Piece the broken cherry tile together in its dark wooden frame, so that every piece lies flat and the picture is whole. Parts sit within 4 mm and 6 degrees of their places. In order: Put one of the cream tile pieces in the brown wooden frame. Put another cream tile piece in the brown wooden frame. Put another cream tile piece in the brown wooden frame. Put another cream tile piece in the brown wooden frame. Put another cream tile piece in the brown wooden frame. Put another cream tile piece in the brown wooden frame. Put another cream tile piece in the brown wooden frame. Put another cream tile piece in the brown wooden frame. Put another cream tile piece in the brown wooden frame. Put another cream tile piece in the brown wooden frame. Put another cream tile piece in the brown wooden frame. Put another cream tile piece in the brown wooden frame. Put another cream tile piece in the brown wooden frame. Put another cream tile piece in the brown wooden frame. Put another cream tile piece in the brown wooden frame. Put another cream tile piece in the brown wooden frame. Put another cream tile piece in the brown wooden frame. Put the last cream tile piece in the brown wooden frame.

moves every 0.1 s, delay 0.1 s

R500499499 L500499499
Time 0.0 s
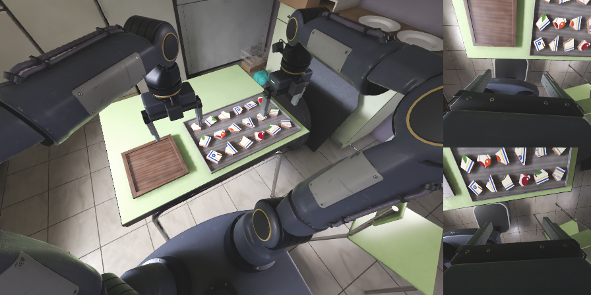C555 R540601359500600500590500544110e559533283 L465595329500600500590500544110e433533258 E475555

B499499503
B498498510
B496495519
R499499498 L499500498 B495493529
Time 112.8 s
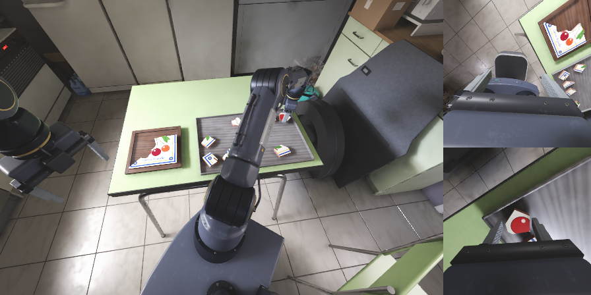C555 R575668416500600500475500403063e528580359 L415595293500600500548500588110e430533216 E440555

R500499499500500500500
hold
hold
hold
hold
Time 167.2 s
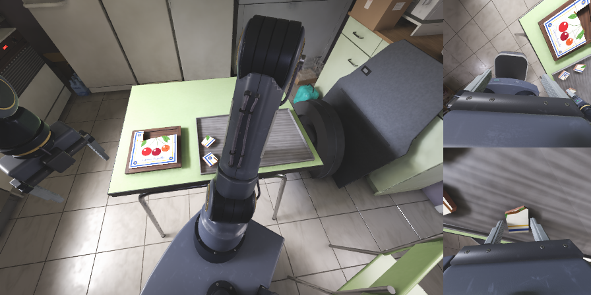C555 R522667355500600500587500550057e514538323 L415595293500600500548500588110e430533216 E440555

hold
hold
hold
hold
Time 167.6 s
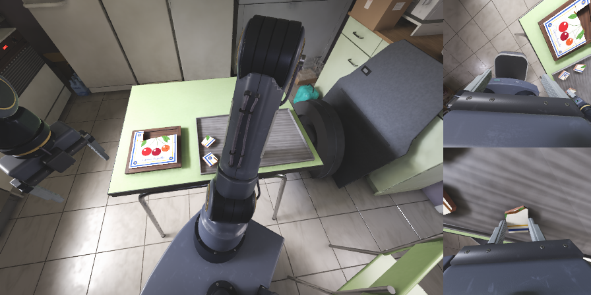C555 R522667355500600500587500550045e514538323 L415595293500600500548500588110e430533216 E440555

hold
hold
R500491499
R498483500501499500500
R492479501501494500500
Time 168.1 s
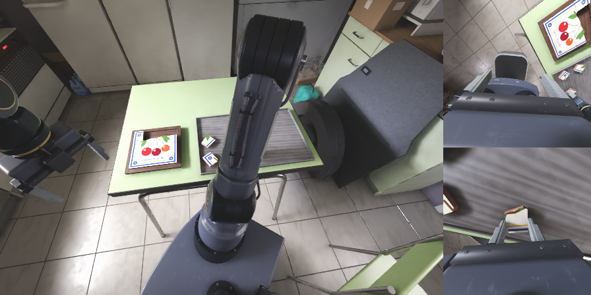C555 R522663355500600500586500551045e514536319 L415595293500600500548500588110e430533216 E440555

R483481503500488500500
R471483507500480500500
R459486510500472500500
R448492512500464500500
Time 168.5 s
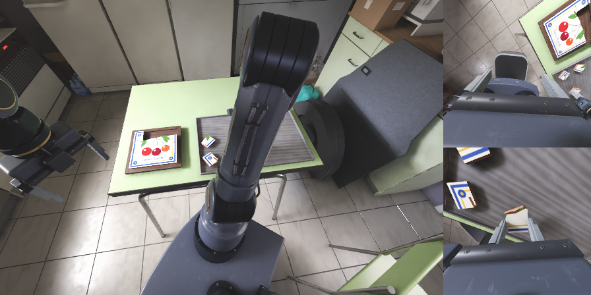C555 R510657358500600500569499573045e514534313 L415595293500600500548500588110e430533217 E440555

R438496514500457500500
R436499515500456501500
R434499515500455501500
R436499514500455500500e486512532
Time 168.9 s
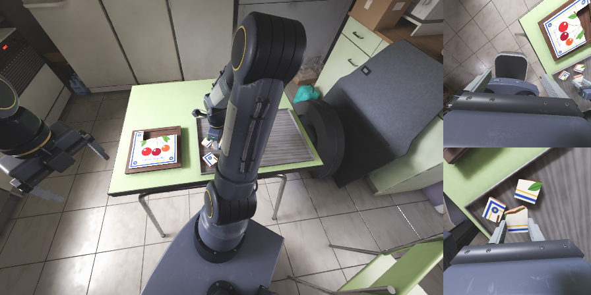C555 R483656364500600500511500599045e510537323 L415595293500600500548500588110e430533216 E440555

R435499515500455500500
R435499515500455501500
R436499514500456501500
R437499515501457501500
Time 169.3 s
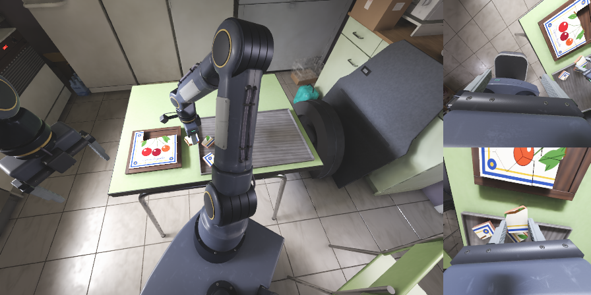C555 R452657371501600500439501579045e501544337 L415595293500600500548500588110e430533216 E440555

R436499515501456501500
R436499515500455501500
R437499515500456500500
R444500513501461501500
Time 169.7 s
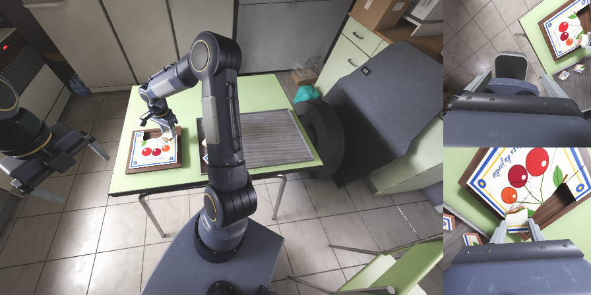C555 R424657377501600499404501526045e487556348 L415595293500600500548500588110e430533216 E440555

R451502511501466501500
R462505509501473501500
R471507506501480500500
R480507504501486500500
